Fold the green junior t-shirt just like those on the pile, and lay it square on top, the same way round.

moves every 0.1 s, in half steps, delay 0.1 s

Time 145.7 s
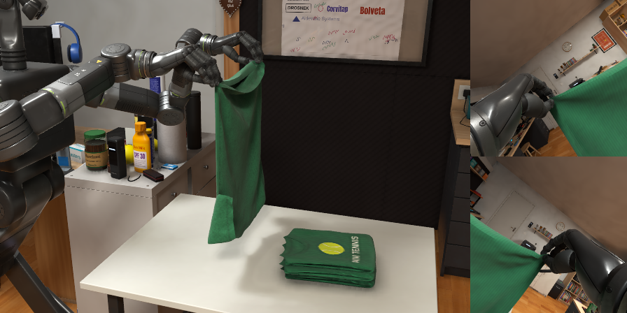C518 R486551547577562485561421489000t518547622i527556626m504552625r488549622l472551610e388565495 L512551621570562464445579528000t517454621i523442626m504444625r488449622l472447609e443601692

hold
hold
hold
hold
hold
hold
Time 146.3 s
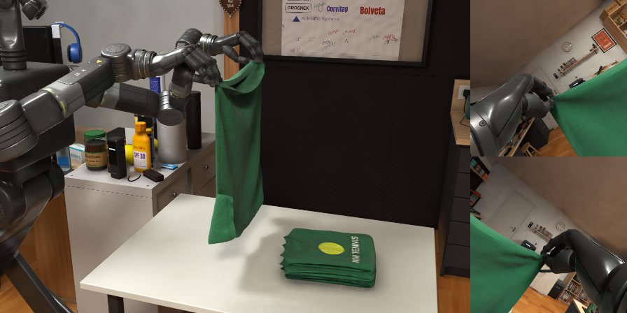C518 R486551547577562485561421489000t518547622i527556626m504552625r488549622l472551610e388565495 L512551621570562464445579528000t517454621i523442626m504444625r488449622l472447609e443601692

hold
hold
hold
hold
hold
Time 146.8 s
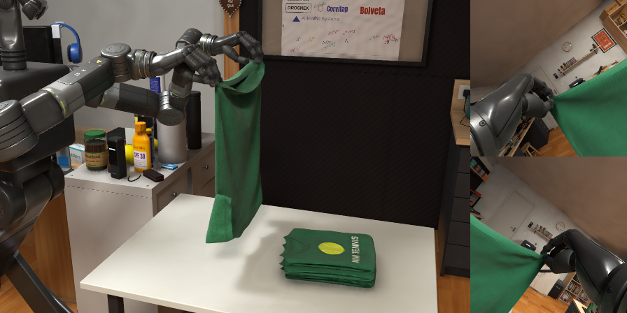C518 R486551547577562485561421489000t518547622i527556626m504552625r488549622l472551610e388565495 L512551621570562464445579528000t517454621i523442626m504444625r488449622l472447609e443601692

hold
hold
hold
hold
hold
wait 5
